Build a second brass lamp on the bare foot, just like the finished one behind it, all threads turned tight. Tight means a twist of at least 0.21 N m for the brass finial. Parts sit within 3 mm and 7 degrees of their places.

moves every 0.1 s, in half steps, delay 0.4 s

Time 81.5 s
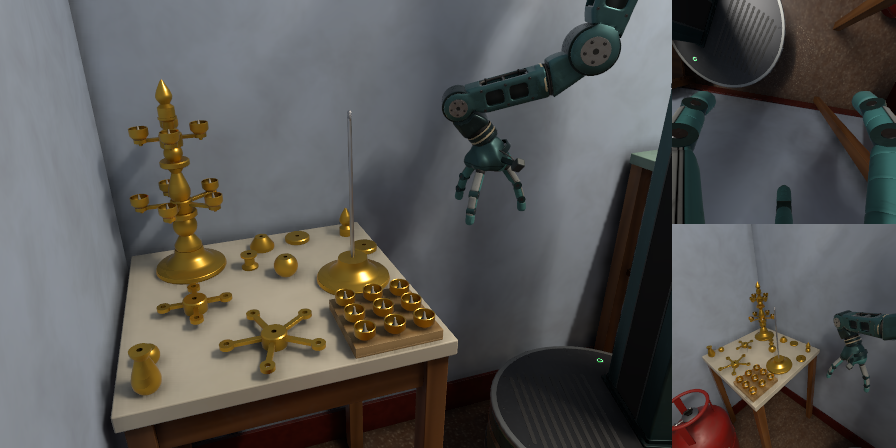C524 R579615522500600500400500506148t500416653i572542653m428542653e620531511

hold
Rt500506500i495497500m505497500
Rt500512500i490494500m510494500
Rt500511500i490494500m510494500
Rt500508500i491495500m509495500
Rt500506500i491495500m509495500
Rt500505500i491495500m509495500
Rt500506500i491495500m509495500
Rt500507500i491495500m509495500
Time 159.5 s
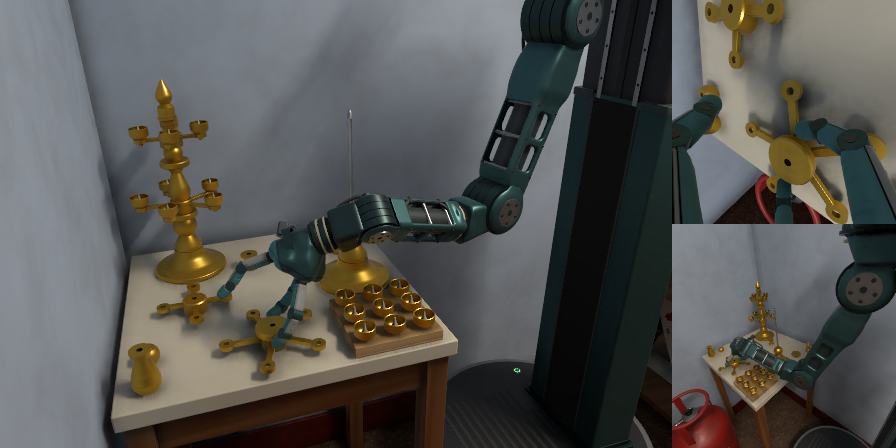C524 R465624432447584486585552488096t500422653i519511652m441534653e567594471

Ri493496500m509495500
Ri491495498m510494500
Ri490494498m513493500
Ri490494497m516491500
Ri489494496
hold
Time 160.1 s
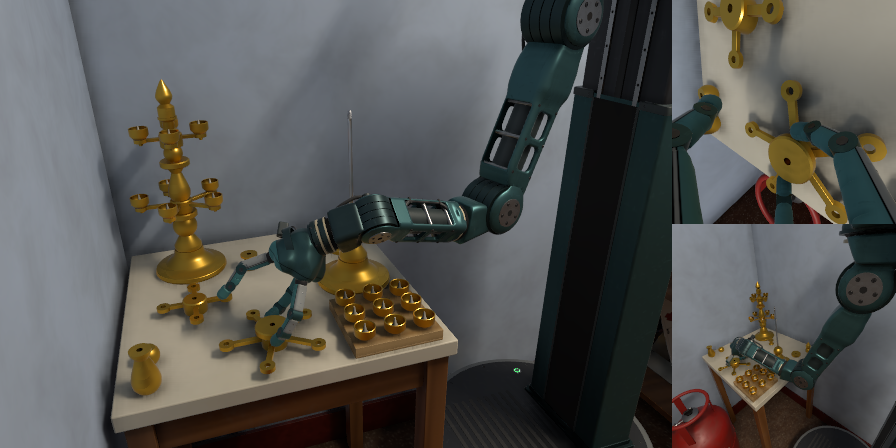C524 R465624432447584486585552488087t500422653i514508654m447531652e567594471

hold
hold
R500492500
R500486500
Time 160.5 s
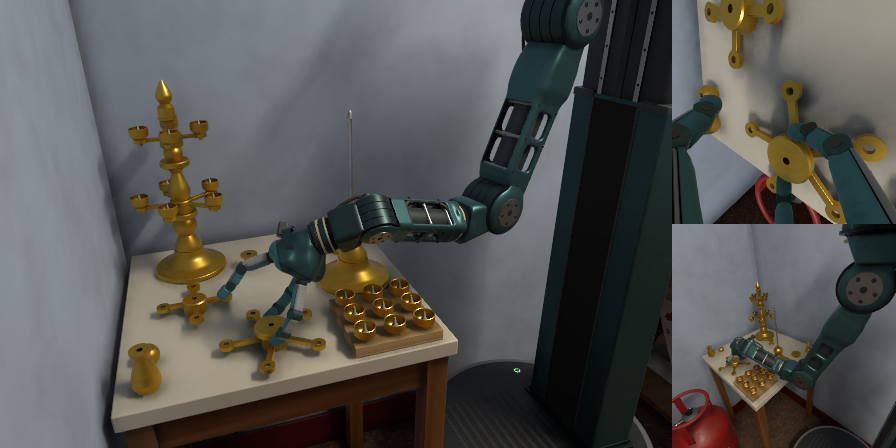C524 R465624432447584486585552488085t500422653i512507655m447530652e567594471

R500482500
R500484500
R500488500
R500492500498500499500
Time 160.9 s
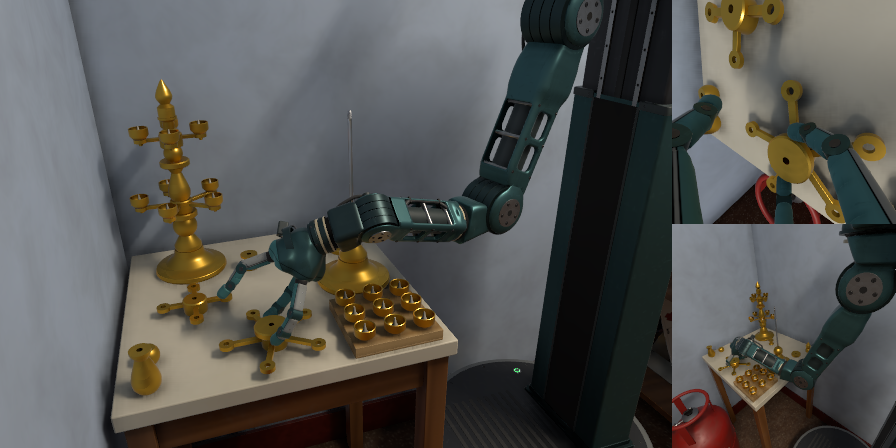C524 R465622432447584486585552488085t500422653i512507655m447530652e567594471

hold
hold
R502478501501500503500
R502456501
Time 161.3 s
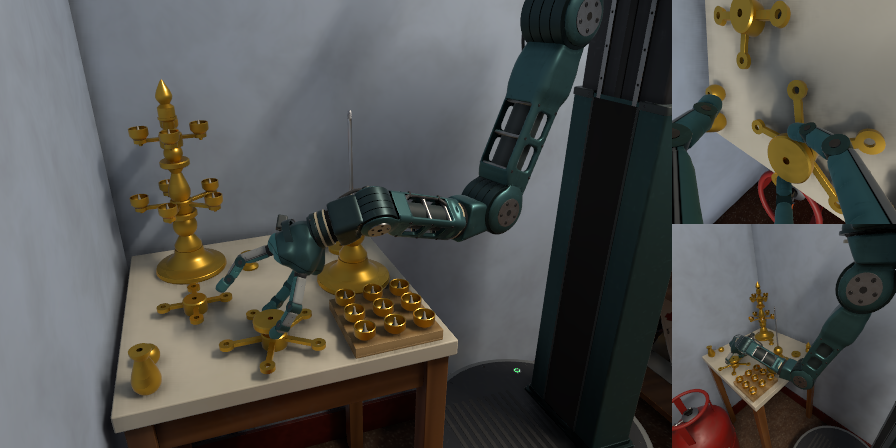C524 R465620432447584486585552488085t500422653i512507655m447530652e567594471

R501448498501500503500
R501458498501500503500
R500474500
hold
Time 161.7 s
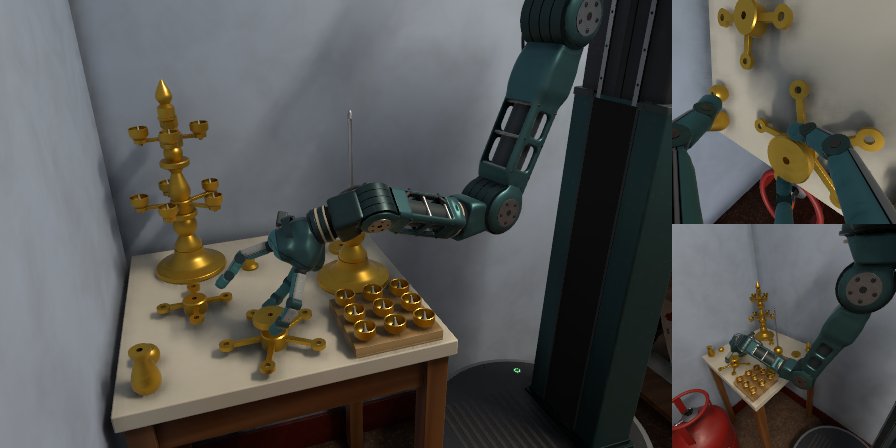C524 R465615432446583486584553488085t500422653i512507655m447530652e567594471

hold
hold
B496500500
B484500500
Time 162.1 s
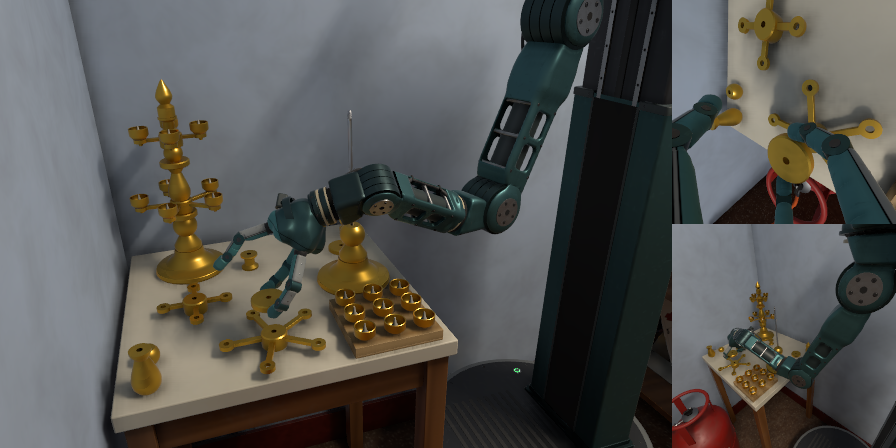C524 R465610432445582487583554489085t500422653i512507655m447530652e566593470

B467500500
R508494502 B453500500
B448500500
B451500500
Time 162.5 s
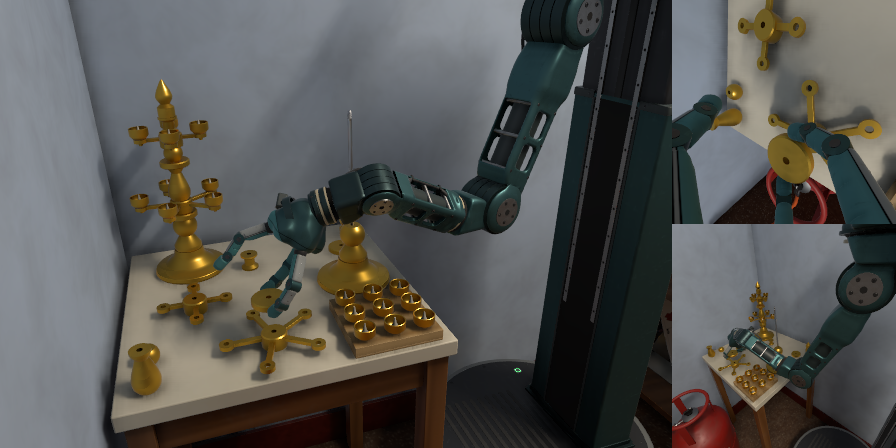C524 R467611433445583487584553489085t500422653i512507655m447530652e568593470

B462500500
B479500500
hold
hold
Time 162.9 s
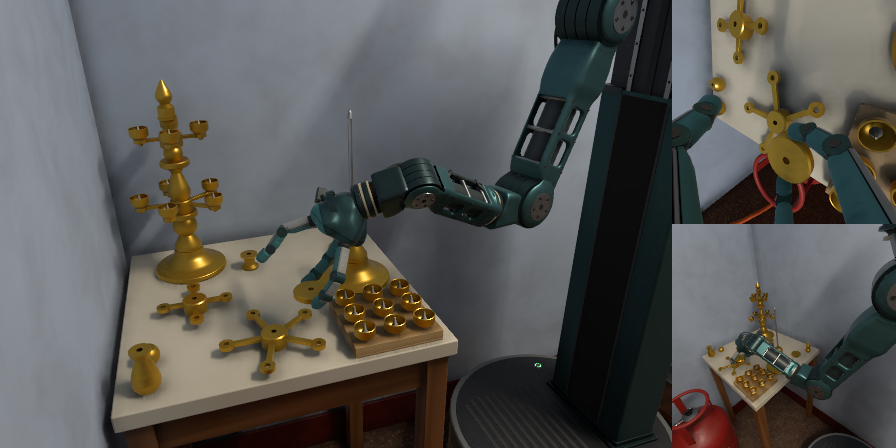C524 R488610438445582486583554489085t500422653i512507655m447530652e587593476

hold
hold
hold
hold
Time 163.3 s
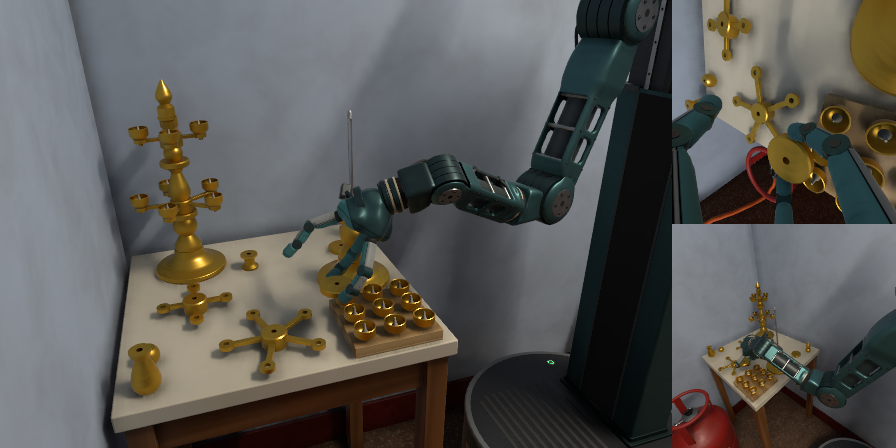C524 R492610440445582487583554489085t500422653i512507655m447530652e592593477

hold
R498496499
R502476501500506500500
R503448504500516500500
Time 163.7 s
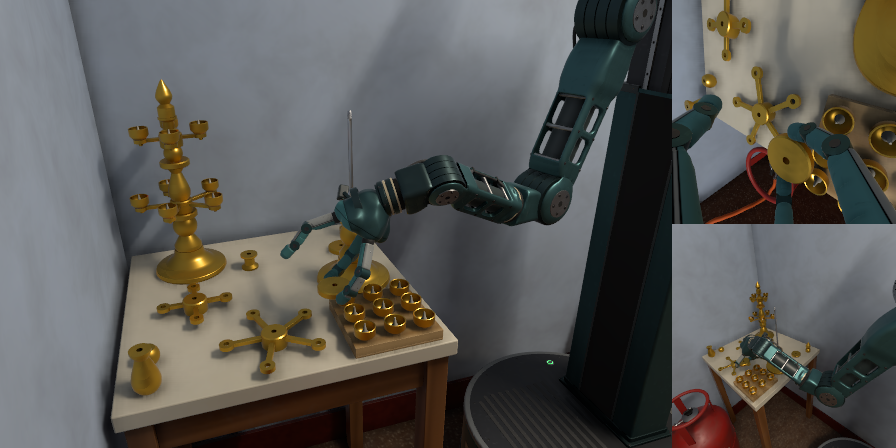C524 R492610440445582487583554489085t500422653i512507655m447530652e592593477

R504416506500526500500
R504392509500534500500
R508376515500538500500
R511372523500540500500
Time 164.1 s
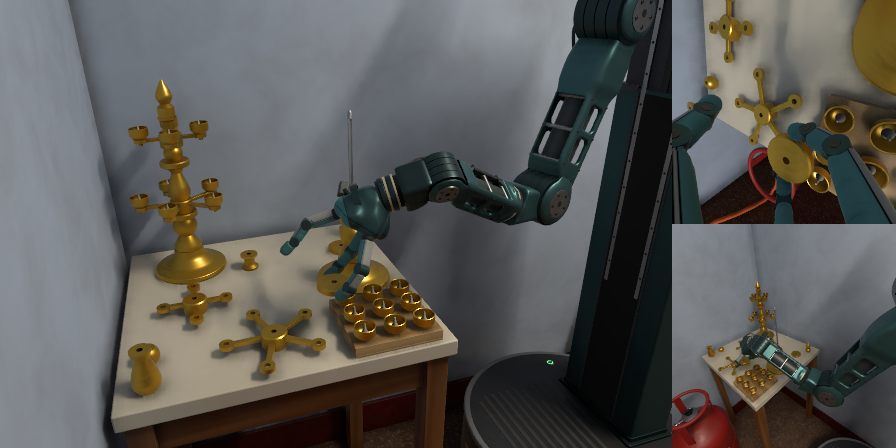C524 R492604440444582491582554483085t500422653i512507655m447530652e590592476

R510374537501540498500
R509378545501540498500
R505384556500538500500
R506388564500536500500
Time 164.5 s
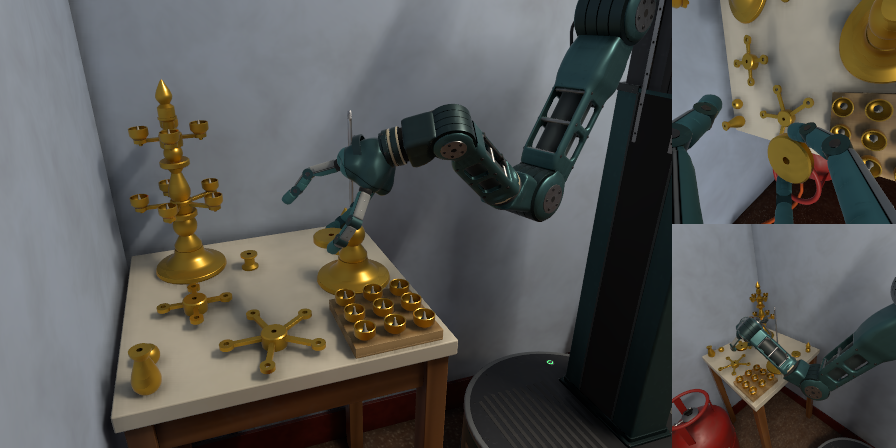C524 R493582444443582504576554464085t500422653i512507655m447530652e581585466

R507392573501536498500
R511398580501536498500
R513414590500538500500
R515434598500538500500
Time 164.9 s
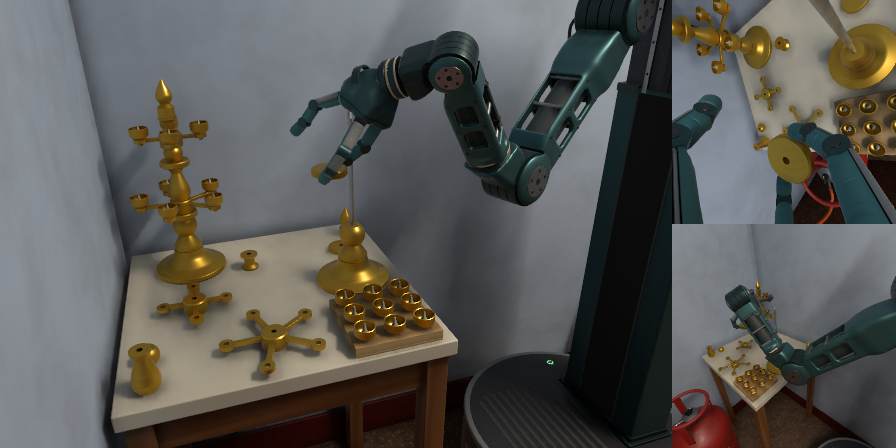C524 R495558455446582518564554445085t500422653i512507655m447530652e570573458

R519466599500538500500
R521494591500534500500
R518512570503526499500
R513516545503516499500
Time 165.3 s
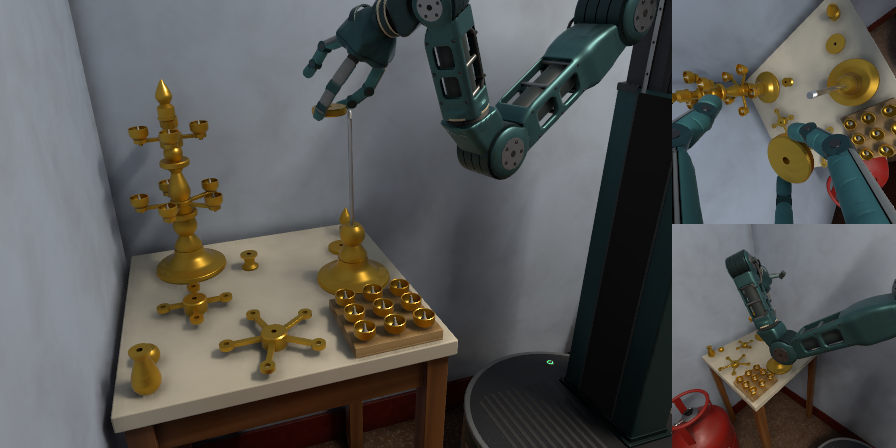C524 R498540473453583531547553430085t500422653i512507655m447530652e559561458

R506510519500508500500
hold
hold
R511502488
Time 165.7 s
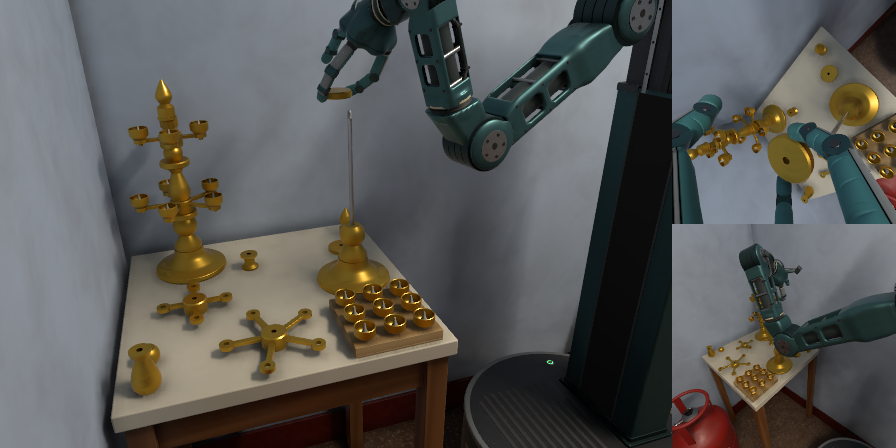C524 R502541489461583540533554422085t500422653i512507655m447530653e556562464

R522506475
R527510469503500499500
R524512472
R515514483
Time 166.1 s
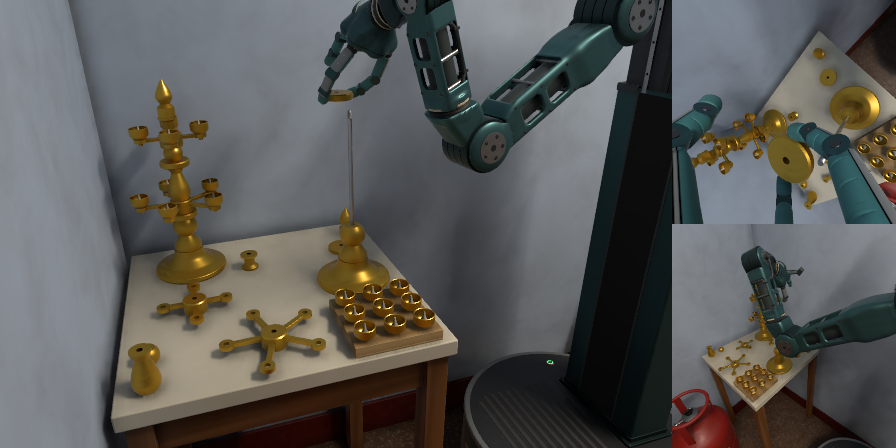C524 R503542488461583540532553422085t500422653i512507655m447530652e557562464

R505514494
R500514500498502499500
R499512502
hold
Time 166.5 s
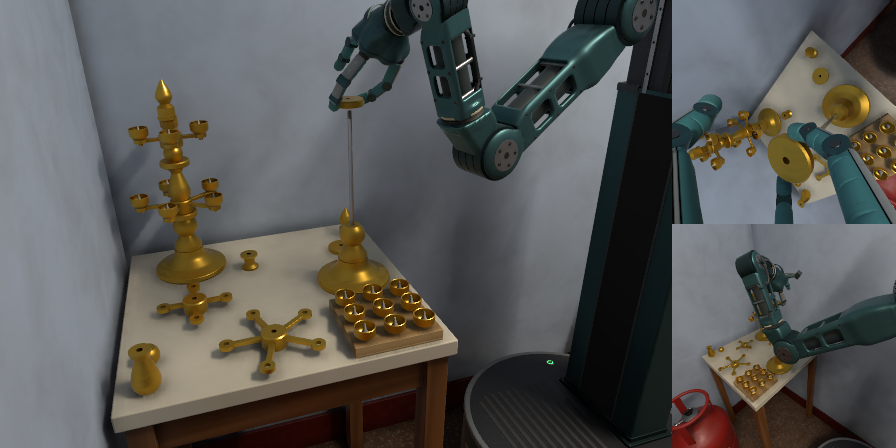C524 R507544483461582541533554423085t500422653i512507655m447530652e561565460

hold
hold
R500520500
R500542500
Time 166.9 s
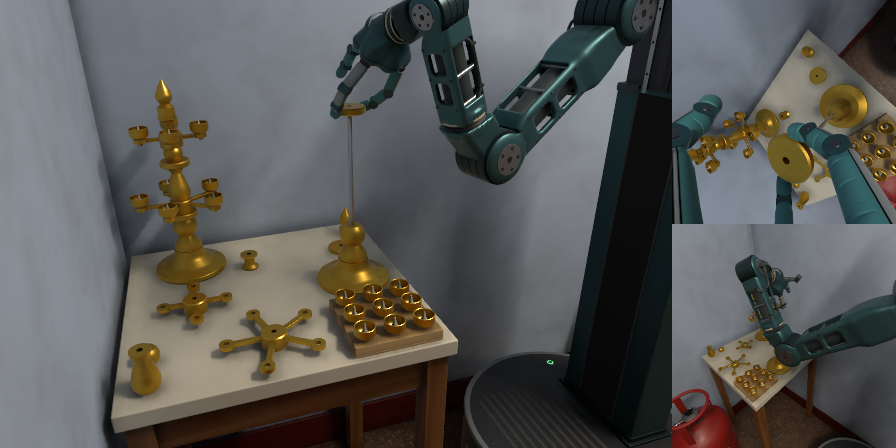C524 R507547483462583541532554422085t500422653i512507655m447530652e562567461

R500568500
R500584500
R502594501
R502594501
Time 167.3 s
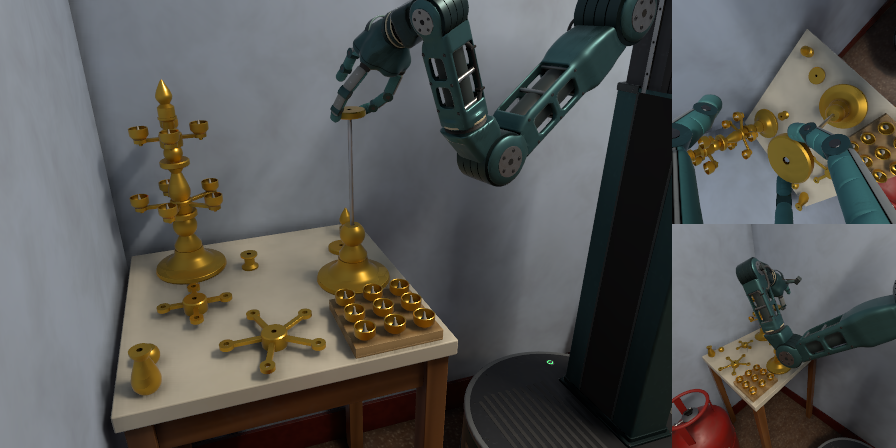C524 R507551483462583541532554422085t500422653i512507655m447530652e564569462

R500594500
R500596500
R502596501
R500592500
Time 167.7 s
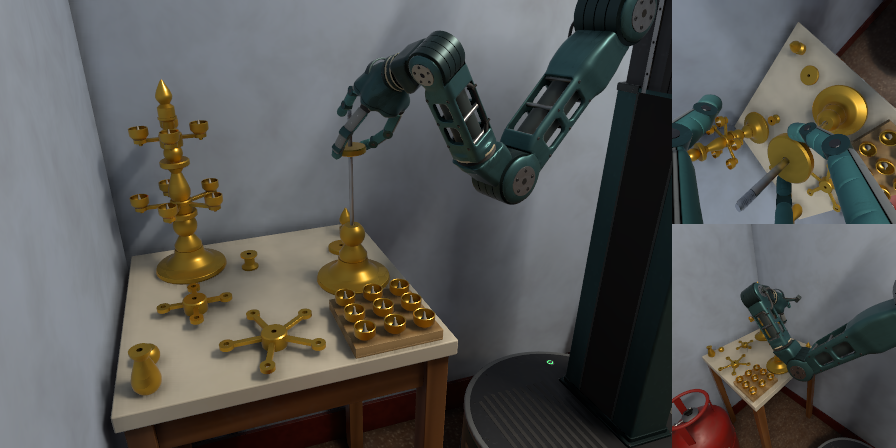C524 R507569483462583541532554422085t500422653i512507655m447530652e573580467

R501580498
R501566498
R500544500
R502528501
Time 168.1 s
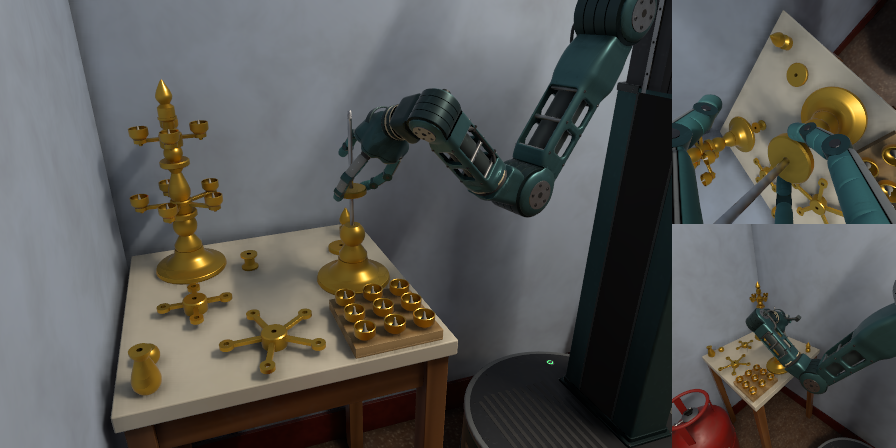C524 R507591483462583541532554422085t500422653i512507655m447530653e582588473

R500512500
hold
hold
hold
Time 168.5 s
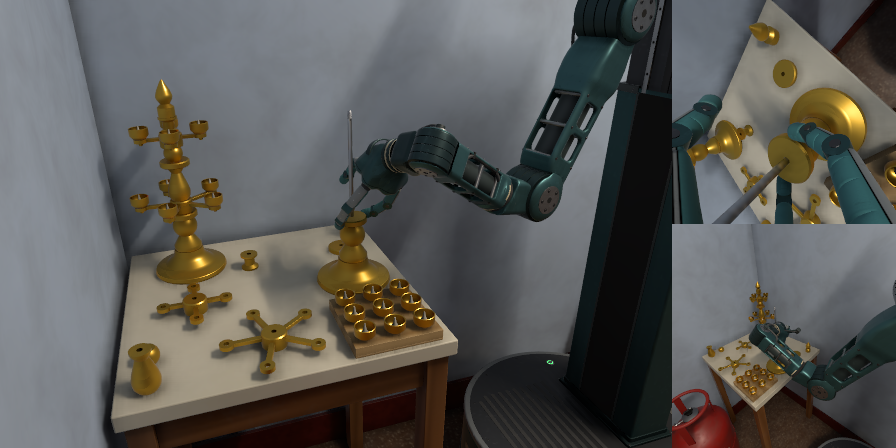C524 R507600483462583541532554422085t500422653i512507655m447530652e586590475

Rt500512500i506503501m491505500
Ri508505500m489506499
Rm487508498
Rm494503499
Rt500501500i501500498m501499500
Rm504497501
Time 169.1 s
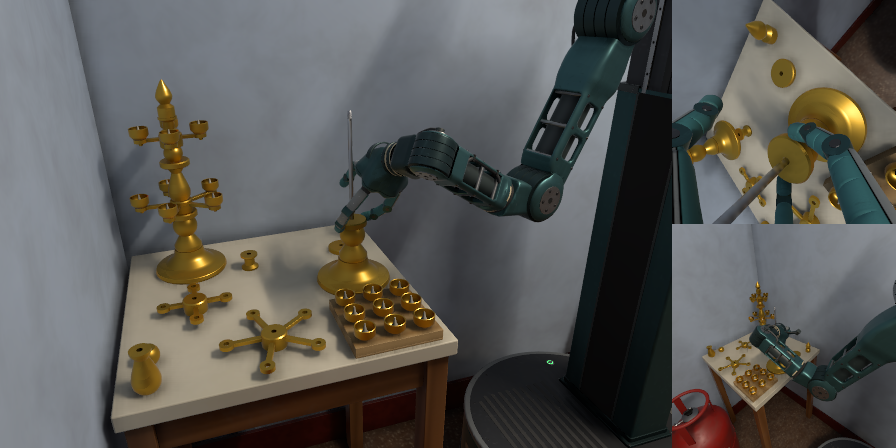C524 R507600483462583541532554422086t500432653i515509656m442534653e586591475

hold
Ri500500499
hold
hold
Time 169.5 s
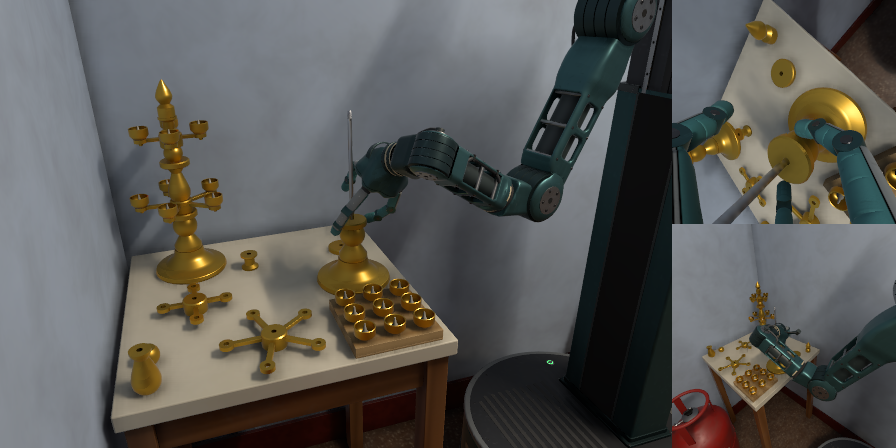C524 R507600483462583541532554422089t500434653i518511654m438536652e586591475

R509492491
R518486482
R532482469
R542482458502498501500
R545492442506498501500
R542504432510496503500
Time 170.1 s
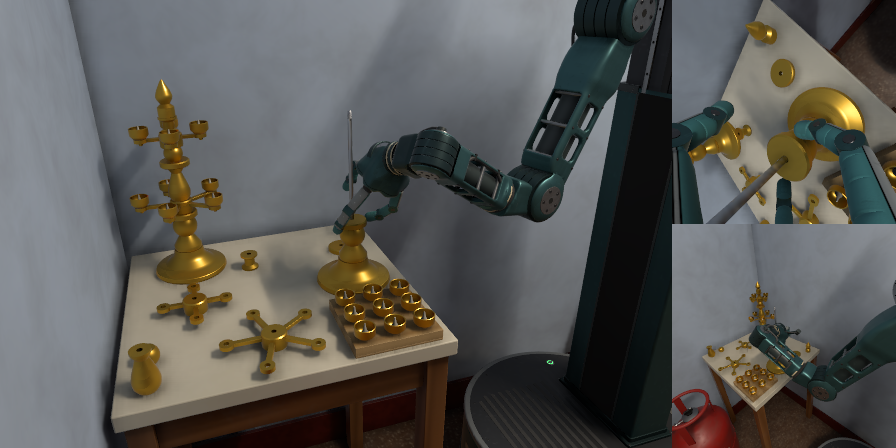C524 R508599482462583541532554422088t500434653i518511653m439535652e587591474

R523516424513486502500
R499522419514474498500
R463526418516462495500
R431530420515452492500
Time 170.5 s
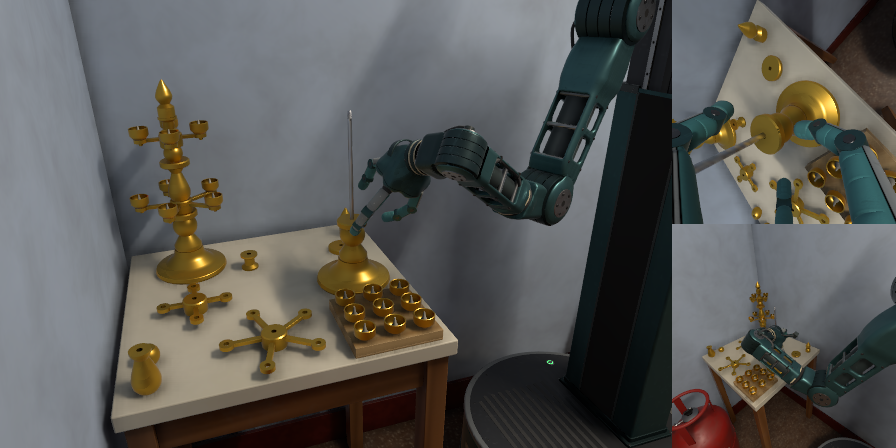C524 R517597471460581544533557425088t500434653i518511653m439535652e591591470

R409534428511448492500
R396534436506446492500
R392534443501444494500
R390534446498442495500
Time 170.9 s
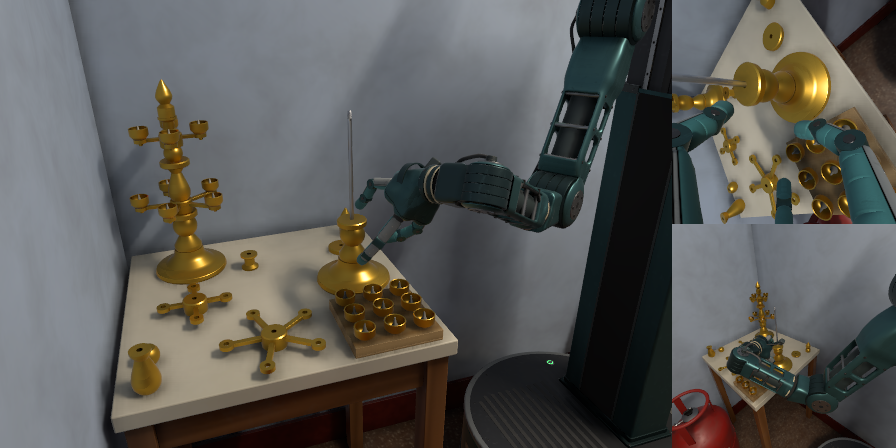C524 R508603452450577540554564445088t500434653i518511653m439535652e592589465

R391536449490442497500
R394538452485442499500
R409540462481448502500
R429536472479456501500
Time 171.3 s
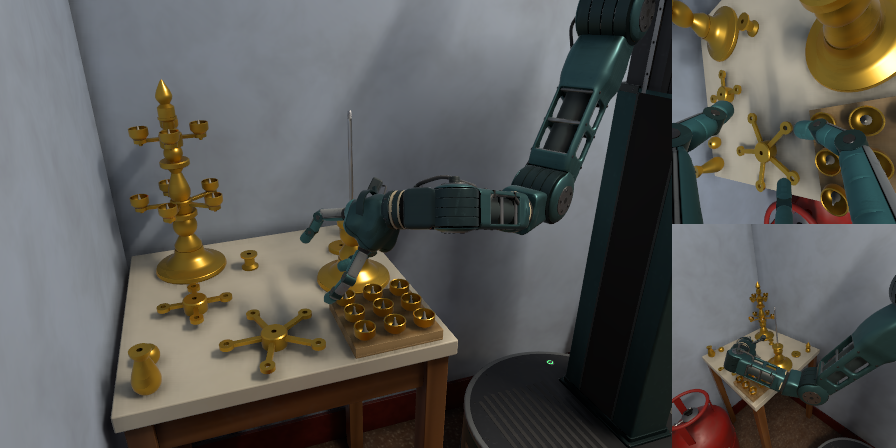C524 R489609441443579524572562468088t500434653i518511653m439535652e584586464

R454528485481468502500
R474518493486478502500
R489508499
R496502500496496503500
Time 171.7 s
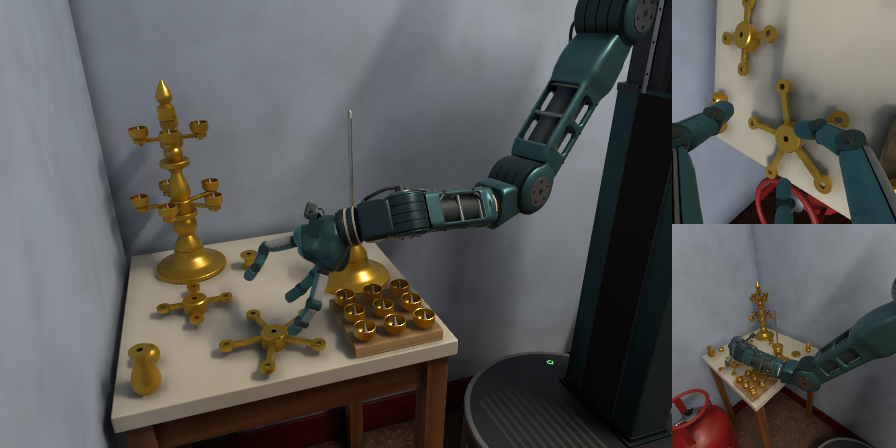C524 R469618431441580491581558491088t500434653i518511653m439535652e576582467

hold
R499500502
Rm509495500
Rm512493501
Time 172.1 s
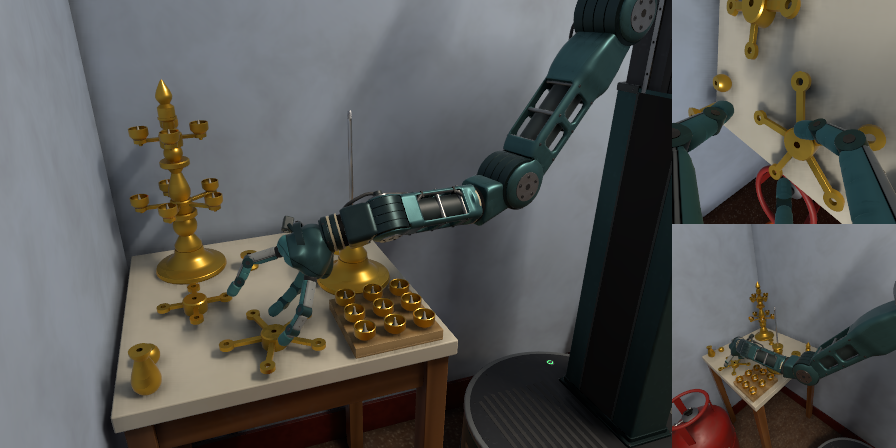C524 R467620430441579483581559494088t500434653i518511653m439535652e574582469

Rm511494500
Rm507496500
hold
hold
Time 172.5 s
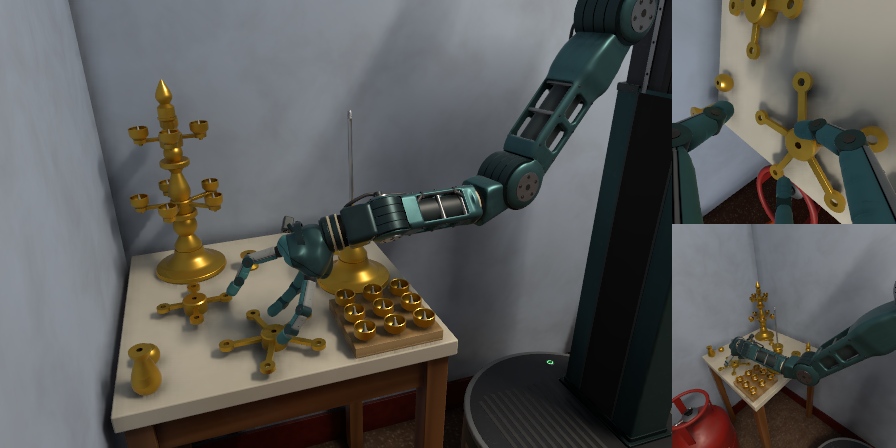C524 R467620430441579483580559494083t500434653i518511653m446531653e574582470

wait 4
R502512501
R502526501501502498500
R502534501
R500530500
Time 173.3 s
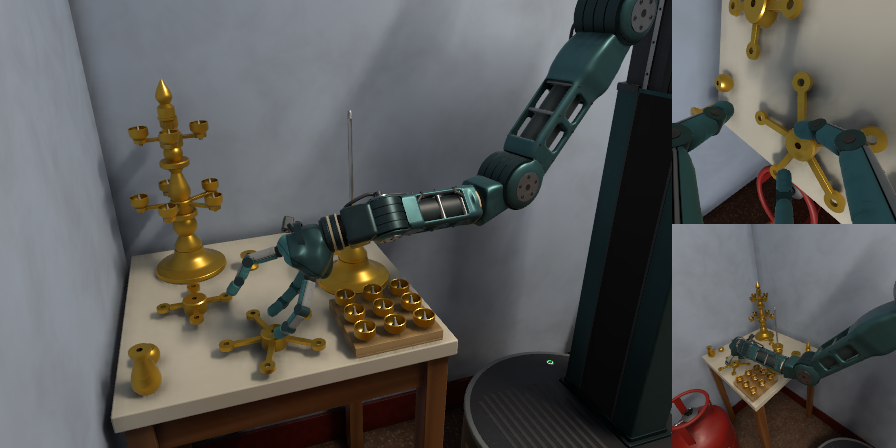C524 R467620430441579483580559494078t500434653i518511653m453527653e574582470

R502522501
R502514501
R500508500
hold
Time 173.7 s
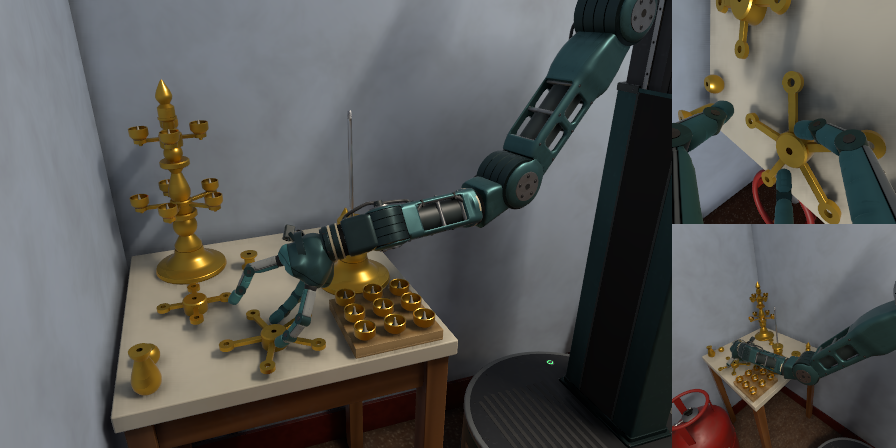C524 R467626430441579484581559493078t500434653i518511653m453527653e573581469

hold
hold
Ri493496500m508495500
Ri493496501m510494500
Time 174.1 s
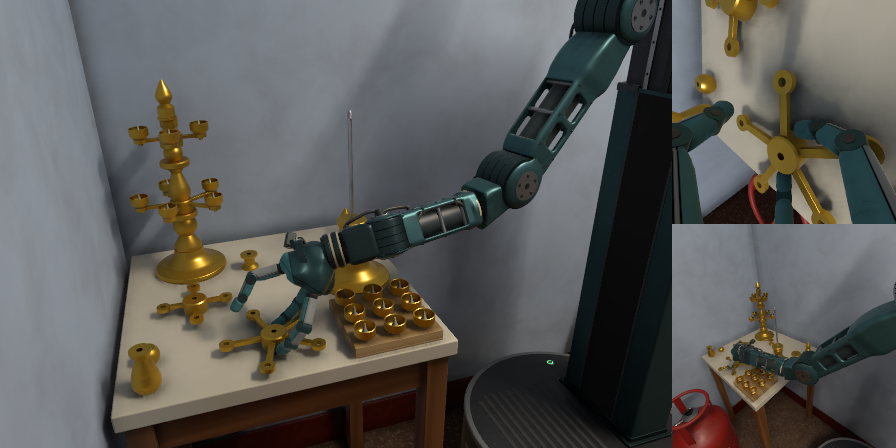C524 R467628430441579484581559493078t500434653i518511653m453527653e573581469

Ri493496501
Ri493496499m508496499
Ri490494497m510494498
Ri489494496m513493498
Rm515491497
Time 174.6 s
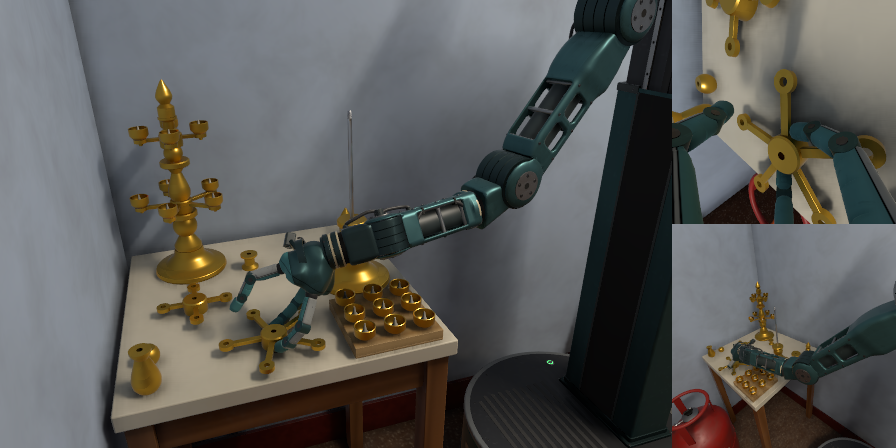C524 R467628430441579484581559493069t500434653i513508654m460523653e573581469

hold
hold
R500492500m515491497
R500486500
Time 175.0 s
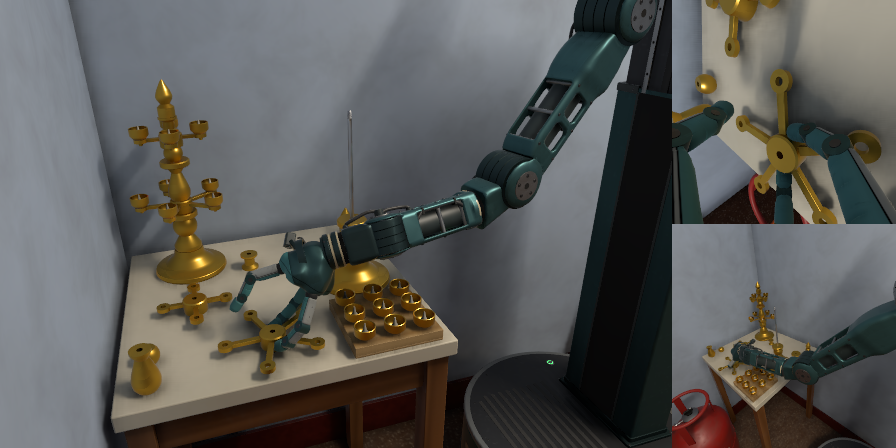C524 R467628430441579484581559493066t500434653i511506655m460523653e573581469

R500480500
R500480500
R502486501
hold
hold
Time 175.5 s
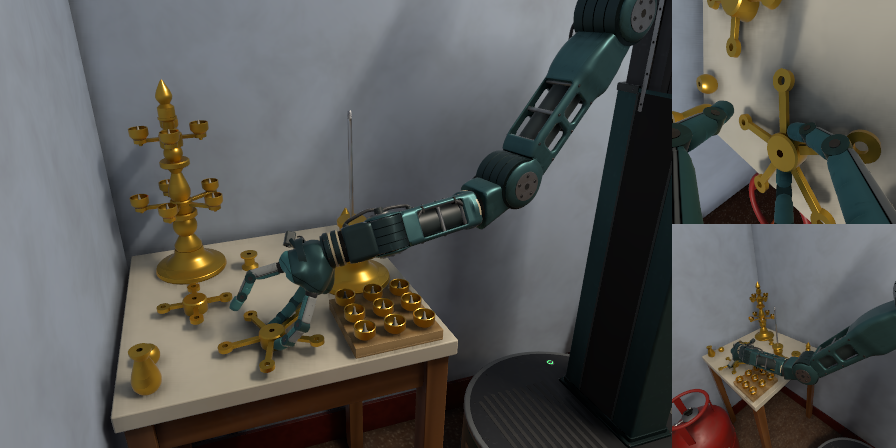C524 R467626430441579484581559493066t500434653i512507656m462522653e573581469

hold
R498476508499508502500
R498452517499518502500
R499420529502530501500
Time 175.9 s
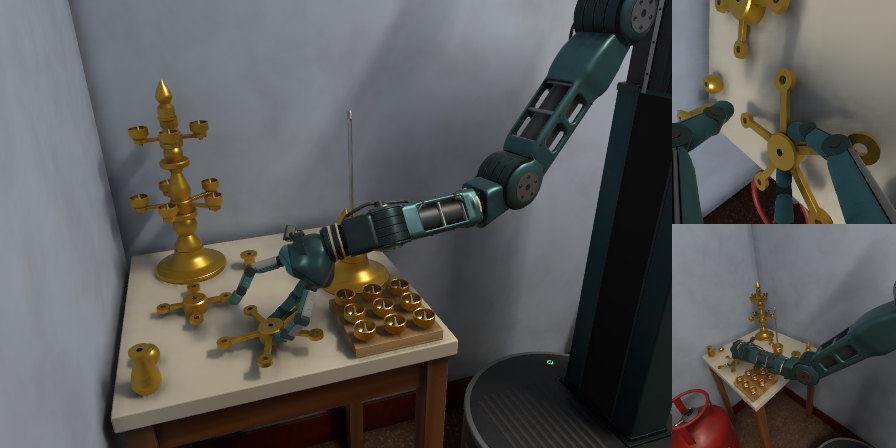C524 R467625431441579484581559493066t500434653i512507656m462522653e574582469

R501400537504538502500
R506384541504540502500
R512384547504540502500
R516388548502538501500m491505502
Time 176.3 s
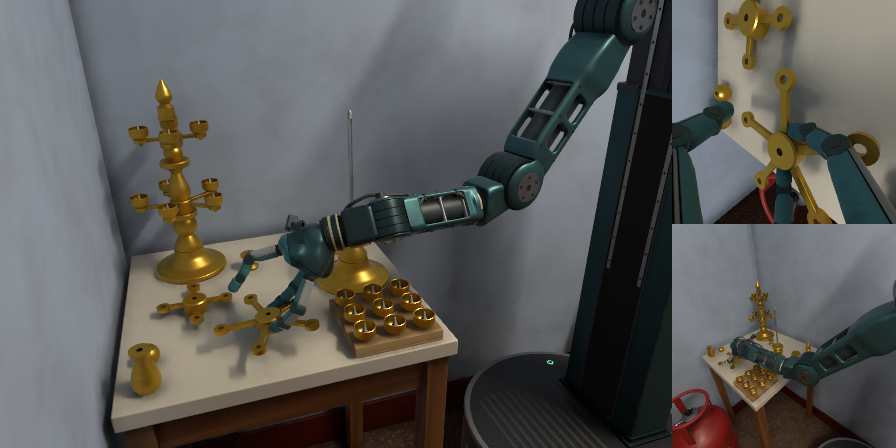C524 R467616434439579491579559484066t500435653i512507656m462522653e574581468

R517388549502536501500
R523390552504534502500
R526390554504534502500
R530390556504534502500
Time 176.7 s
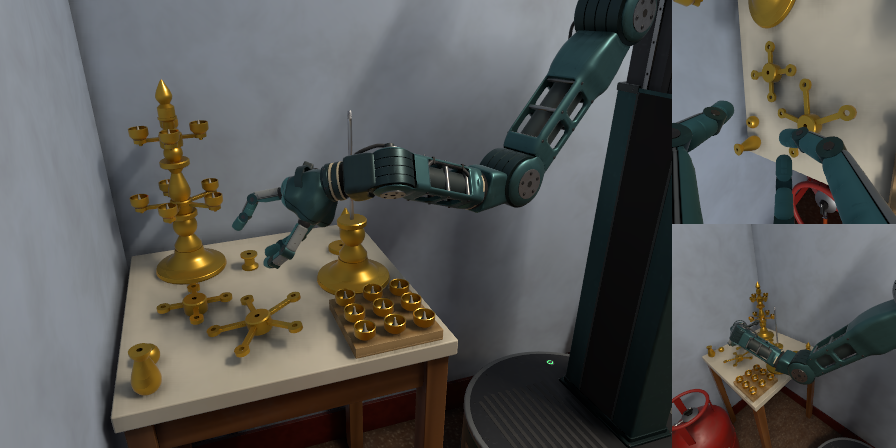C524 R469592444438578509571561464050t500434653i502501651m473516651e571578465

R534392556502532501500
R538396558502532501500
R541400559502534501500
R548404565504534502500
